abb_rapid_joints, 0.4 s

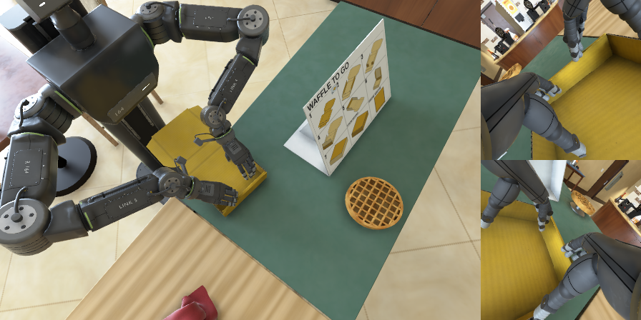R joints 100 40 -119 115 49 -38 66, 508 -63 60, 4 9 -100, 83 55 8, 81, tips 13 -15 101, 18 89 104, 5 86 106, -11 89 102, -24 88 86. L joints 90 35 -112 120 30 -64 98, 495 46 39, 12 -10 -99, -98 17 -14, 81, tips 12 11 103, 17 -86 105, 4 -90 105, -11 -90 102, -23 -85 87. Torso joints 651. Base. Camera 751 -170 826, -31 28 -91, 79 60 -8
T_ROB_R: MoveAbsJ [100.4,40.5,-118.5,114.8,48.9,-37.6,65.7], vmax, fine, tool0;
T_ROB_R: g_MoveTo 80.6;
T_ROB_R: Set_thumb [13.4,-15.4,101.3];
T_ROB_R: Set_index [18.0,88.9,104.3];
T_ROB_R: Set_middle [5.3,86.4,105.7];
T_ROB_R: Set_ring [-10.6,89.0,102.0];
T_ROB_R: Set_little [-24.0,88.0,85.6];
T_ROB_L: MoveAbsJ [90.5,34.6,-112.5,120.0,30.1,-64.4,98.0], vmax, fine, tool0;
T_ROB_L: g_MoveTo 80.6;
T_ROB_L: Set_thumb [12.4,10.6,103.2];
T_ROB_L: Set_index [17.3,-85.6,105.3];
T_ROB_L: Set_middle [3.5,-89.7,105.5];
T_ROB_L: Set_ring [-11.0,-89.6,102.4];
T_ROB_L: Set_little [-23.0,-85.2,87.2];
Set_torso [650.6];
Set_base [0.0,0.0,0.0];

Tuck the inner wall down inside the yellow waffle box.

T_ROB_R: MoveAbsJ [99.2,42.0,-117.4,116.1,45.2,-37.9,67.7], vmax, fine, tool0;
T_ROB_R: g_MoveTo 71.2;
T_ROB_R: Set_thumb [18.3,0.0,105.7];
T_ROB_R: Set_index [18.1,88.5,104.5];
T_ROB_R: Set_middle [1.5,91.4,105.0];
T_ROB_R: Set_ring [-10.6,88.6,102.1];
T_ROB_R: Set_little [-23.4,89.0,85.7];
T_ROB_L: MoveAbsJ [90.6,34.5,-112.6,120.8,30.0,-65.2,98.7], vmax, fine, tool0;
T_ROB_L: Set_thumb [12.5,10.6,103.6];
T_ROB_L: Set_index [17.7,-88.4,104.2];
T_ROB_L: Set_middle [3.7,-90.2,105.1];
T_ROB_L: Set_ring [-11.0,-89.7,102.4];
T_ROB_L: Set_little [-23.3,-87.9,85.7];
